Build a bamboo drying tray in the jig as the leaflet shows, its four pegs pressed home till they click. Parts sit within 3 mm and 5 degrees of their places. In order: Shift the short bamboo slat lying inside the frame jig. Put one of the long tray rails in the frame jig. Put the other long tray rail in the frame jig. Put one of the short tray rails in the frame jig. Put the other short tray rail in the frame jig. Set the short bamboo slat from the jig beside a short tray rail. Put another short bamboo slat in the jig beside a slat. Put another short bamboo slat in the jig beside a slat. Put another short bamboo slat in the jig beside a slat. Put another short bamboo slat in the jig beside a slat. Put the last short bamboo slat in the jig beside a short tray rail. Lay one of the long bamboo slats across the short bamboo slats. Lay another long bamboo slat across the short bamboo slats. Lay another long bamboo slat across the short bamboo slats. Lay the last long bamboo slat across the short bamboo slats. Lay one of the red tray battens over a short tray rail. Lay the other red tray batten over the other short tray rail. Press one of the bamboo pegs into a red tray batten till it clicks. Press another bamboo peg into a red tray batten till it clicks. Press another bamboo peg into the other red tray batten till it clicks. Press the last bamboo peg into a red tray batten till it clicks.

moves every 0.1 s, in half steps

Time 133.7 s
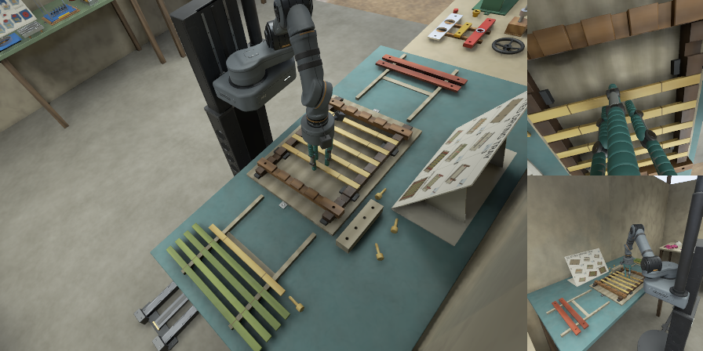C552 R510710419499600500403499524039e502596461

R500486500
R498474498
R495470494500500500503
R487474485
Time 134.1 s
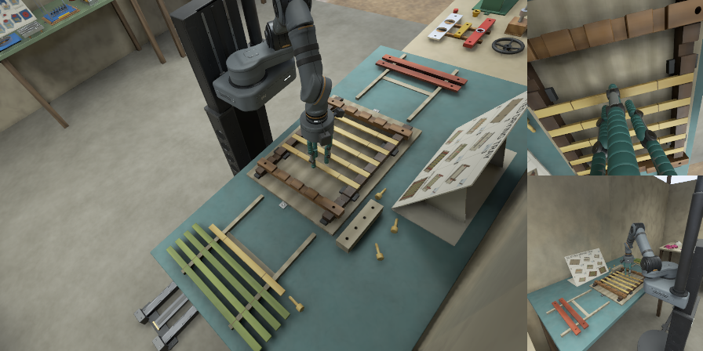C552 R510707419499600500403499524039e501593462

R471478464
R454484444
R444492429
R438498425500500498500
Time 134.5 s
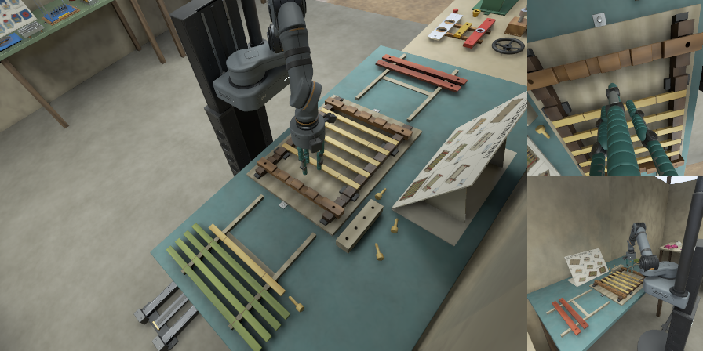C552 R500702408498600500403498524042e497593455

R438500425
R436500423
R436500423e465530439
R438502423500502500500e465532443
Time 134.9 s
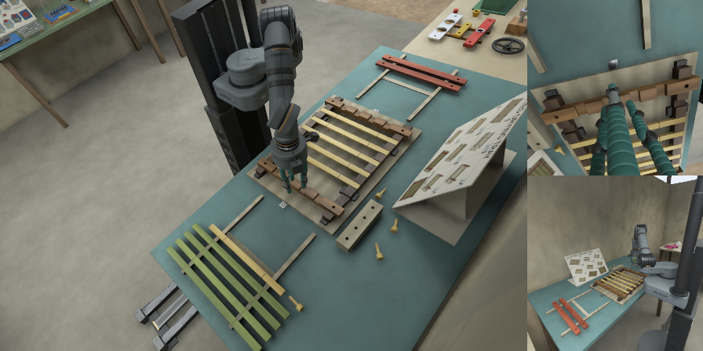C552 R488702393499600501403499524042e489599441

R438502425498502500500
R438500425
R438500423
R436500423498500498500
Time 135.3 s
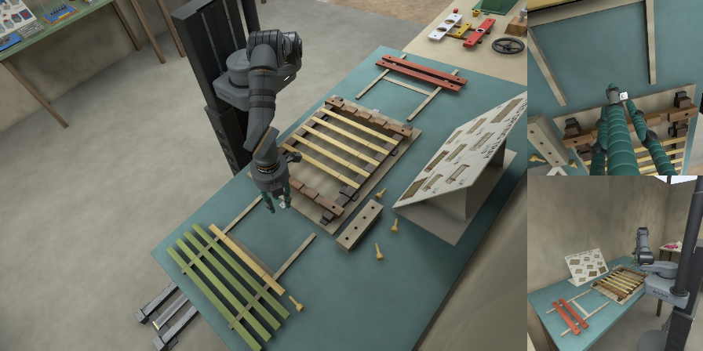C552 R472702374499600501403499525042e481605426

R438500423
R438500423
R440504427498502500500
R442508429
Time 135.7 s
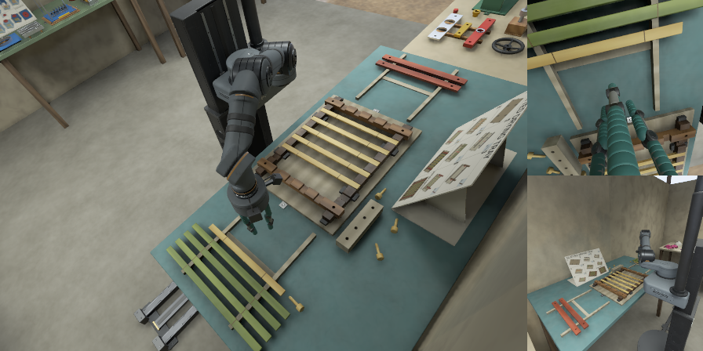C552 R458702357500600501403500525042e470612411

R447516435
R454524446
R471528464
R488528481
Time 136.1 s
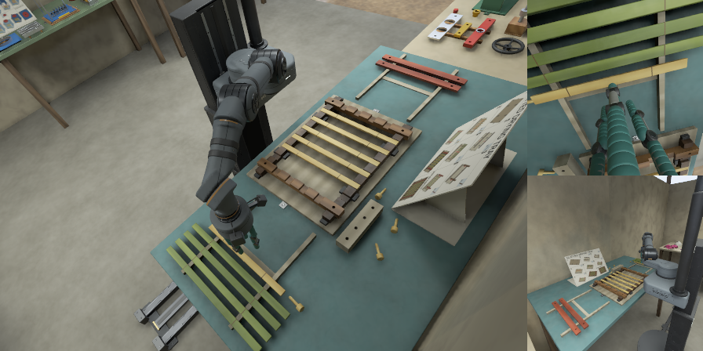C552 R448707345500600501403500525042e461621401

R498518494
hold
hold
hold
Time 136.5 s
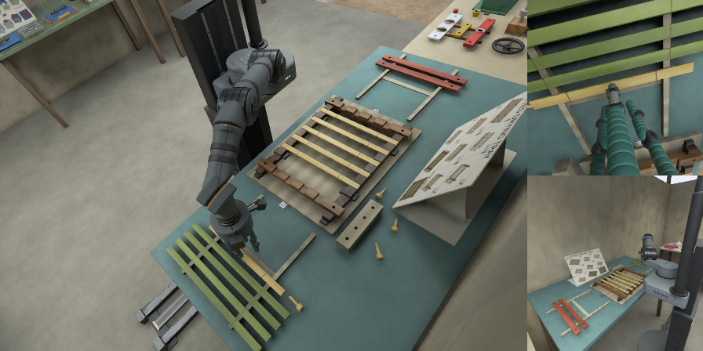C552 R448709344500600500403500525042e461622400

R500508498498500500500
R502516498496500500500
R502516498
R500510500
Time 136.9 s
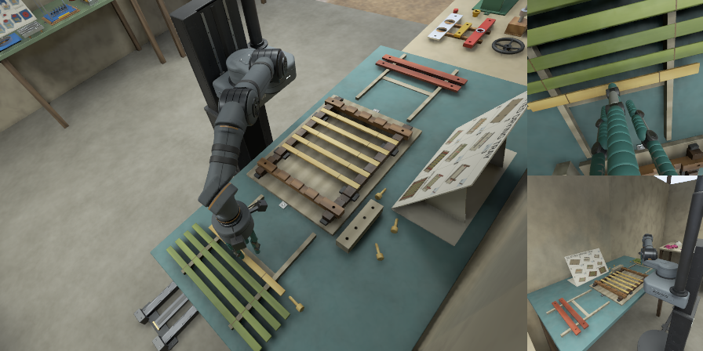C552 R448712344500600499403500525042e461623401

R502506502
R504504504
R507504507e506506502
R509504509502500500500e509506507
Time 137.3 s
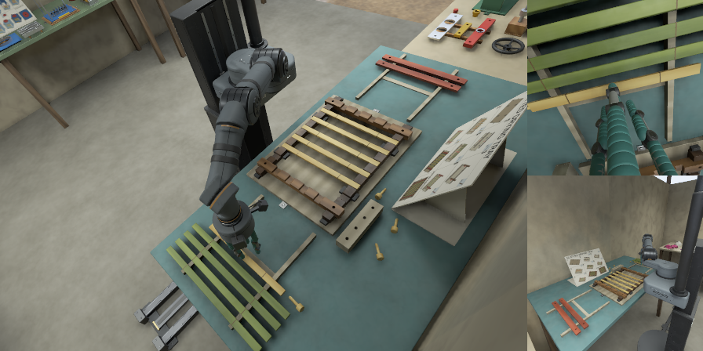C552 R448712344500600498403500525042e462624402

R509504509
R507504507
R504500504
R502496502
